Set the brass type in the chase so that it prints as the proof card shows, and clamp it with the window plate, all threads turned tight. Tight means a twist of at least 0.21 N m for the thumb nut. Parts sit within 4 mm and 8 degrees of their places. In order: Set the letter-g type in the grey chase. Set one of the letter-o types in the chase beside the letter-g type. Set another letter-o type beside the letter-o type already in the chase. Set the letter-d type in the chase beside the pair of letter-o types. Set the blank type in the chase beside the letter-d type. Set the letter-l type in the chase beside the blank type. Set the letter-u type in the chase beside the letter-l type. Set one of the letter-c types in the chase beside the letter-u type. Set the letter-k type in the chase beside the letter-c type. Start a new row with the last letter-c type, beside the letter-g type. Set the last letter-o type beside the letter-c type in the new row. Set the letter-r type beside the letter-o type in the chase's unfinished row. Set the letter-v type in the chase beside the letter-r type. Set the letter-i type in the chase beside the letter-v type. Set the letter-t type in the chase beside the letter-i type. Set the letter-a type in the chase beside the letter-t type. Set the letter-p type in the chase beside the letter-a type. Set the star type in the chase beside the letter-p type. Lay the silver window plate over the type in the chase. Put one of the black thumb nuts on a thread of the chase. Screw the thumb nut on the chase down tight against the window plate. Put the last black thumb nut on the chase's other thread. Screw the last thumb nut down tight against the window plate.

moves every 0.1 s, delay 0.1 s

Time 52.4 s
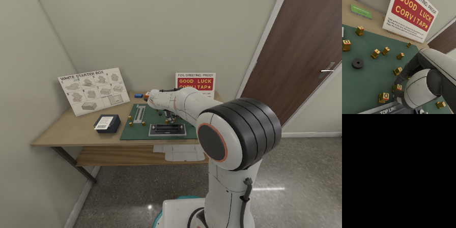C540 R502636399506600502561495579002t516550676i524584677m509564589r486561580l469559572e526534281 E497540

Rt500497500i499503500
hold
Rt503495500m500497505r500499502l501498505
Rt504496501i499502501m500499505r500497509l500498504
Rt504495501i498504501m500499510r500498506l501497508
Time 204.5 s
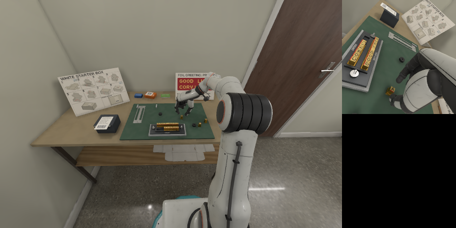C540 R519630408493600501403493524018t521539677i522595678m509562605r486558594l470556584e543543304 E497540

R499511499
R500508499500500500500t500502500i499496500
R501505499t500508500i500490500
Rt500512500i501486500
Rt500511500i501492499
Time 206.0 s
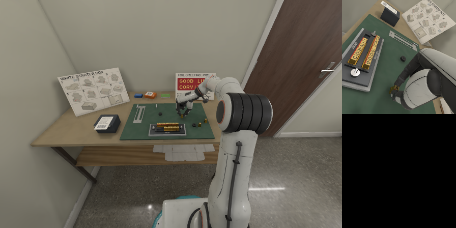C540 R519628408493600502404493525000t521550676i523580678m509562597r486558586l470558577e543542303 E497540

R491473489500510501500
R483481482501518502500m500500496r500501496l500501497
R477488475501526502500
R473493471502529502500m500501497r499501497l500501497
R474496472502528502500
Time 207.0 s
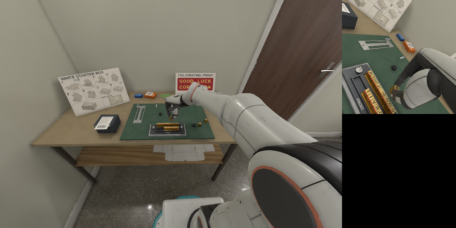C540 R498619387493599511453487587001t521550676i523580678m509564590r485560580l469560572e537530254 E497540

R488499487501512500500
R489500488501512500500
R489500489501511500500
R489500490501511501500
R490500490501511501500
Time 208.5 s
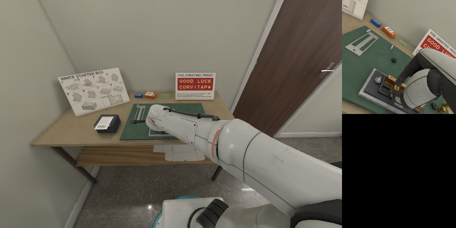C540 R483625373500598518503482598001t521550676i523580678m509564590r485560580l469560572e544531249 E497540

hold
hold
R502499500
hold
R501500500
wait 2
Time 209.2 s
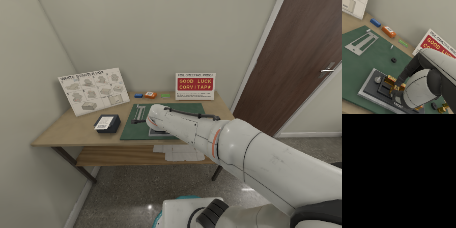C540 R483625374500598518503482598001t521550676i523580678m509564590r485560580l469560572e544531249 E497540

R501499500
R504501501501501500500
R506504501502501500500
R505504500
R502503500
R501502500
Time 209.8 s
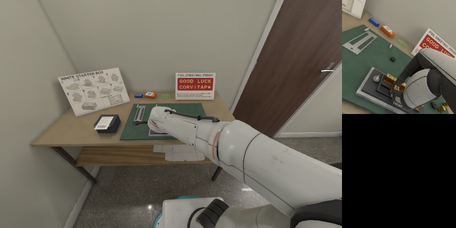C540 R485626374500598520504480598001t521550676i523580678m509564590r485560580l469560572e544531249 E497540

R501502499
R501500498
R501500497
R501501498
R501501499499500500500
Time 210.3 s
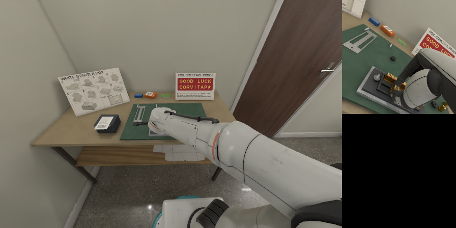C540 R485627373500598520504480598001t521550676i523580678m509564590r485560580l469560572e544531249 E497540

R500501502496500498500
R500502504492500496500
R501502504492500495500
R502501504494500495500
R502500502496500498500
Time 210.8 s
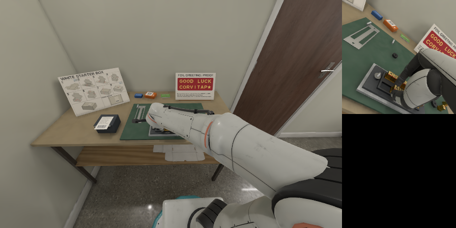C540 R486629374506599510503490599001t521550676i523580678m509564590r485560580l469560572e540530254 E497540

R502501501498500502500
R502500500
hold
hold
Rt502510497i502490497r500501499
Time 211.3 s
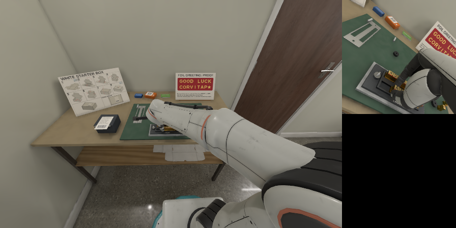C540 R486629375505600508503492600001t522550676i523580678m509564590r485560580l469560572e540530254 E497540

Rt500504499i500497499r500500499
R501499499t500499500i500501500r500499500
Rt500499500r500500501
Rt500498500i500502500
Rt500498500i499503500
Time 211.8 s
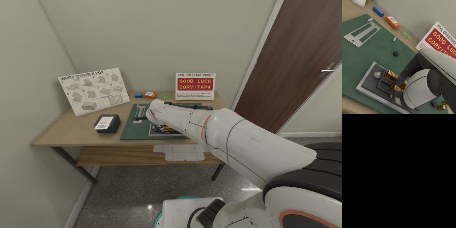C540 R486629374505600508503492600004t522547676i523581678m509564590r486560580l469560572e540530254 E497540

Rt500498500i499504500
hold
R501500500t500500499i499504500r500500499
Rt500501499l499500500
Rt500501500i499504501
hold
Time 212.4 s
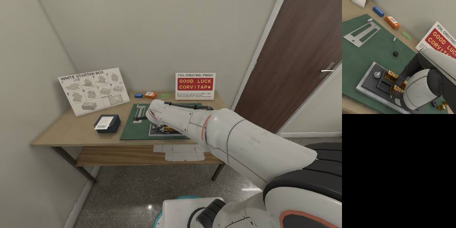C540 R486629374505600508503492600006t522547676i523583677m509564590r486560580l468559572e540530254 E497540

R501499499i499505501
R501497499
R501494500t500498500i499508501m500500502r500500502l501499501
R501488500t500492500i499514500m500497505r500500505l501497506
R503484501500499500500i499515500m500495508r500498505l501498505
R511486503500492500500i498514500m499500507r500497509l502498508
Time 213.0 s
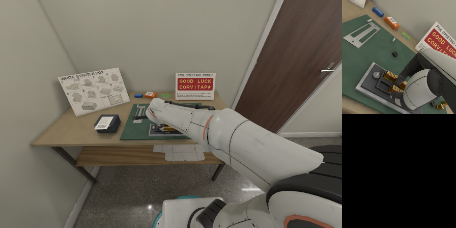C540 R486626374505600507503492600010t521544676i522589678m509563592r486560582l468558574e541531253 E497540

R521492504499486500500i499504500m500500506r500498507l501500505
R524495505499485501500i500496500m500499505r500499506l501500504
R522497505500485501500i501493500m500499505r500500503l500500502
R521499504500486501500i501494500r500500503l500500502
R520498504501487501500m500501503
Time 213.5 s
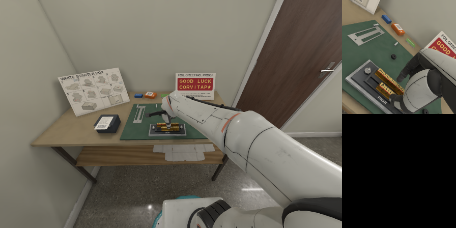C540 R495622376503600507480493598019t521539676i521598678m509560602r486557592l469556582e541531247 E497540

R519498504501488500500m500501502l501499502
R518500504500488500500m500501502l501499501
R519500504499487501500l501499501
R519499504500487501500
R521499505500486500500
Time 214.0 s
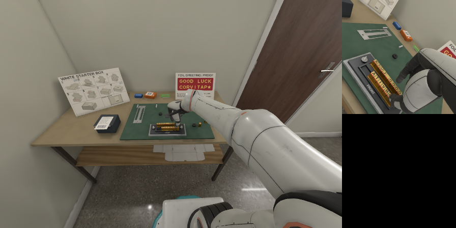C540 R506622379499600508455493589018t521539676i522595678m509561605r486557594l470555584e538531248 E497540

R523500506500484500500
R526500506499482500500
R530499507499479500500
R533500508499478501500
R536500510499475501500
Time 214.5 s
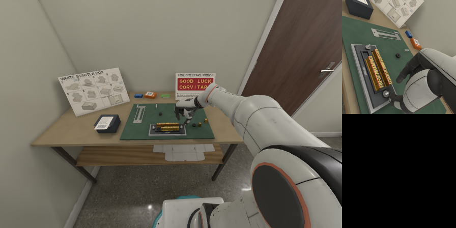C540 R520621383496600507428492569018t521539676i522595678m509561605r486557594l470555585e537530262 E497540

R543500511498470500500
R549502512497466499500
R550505513497466499500
R545508512497470499500
R531512508497479499500
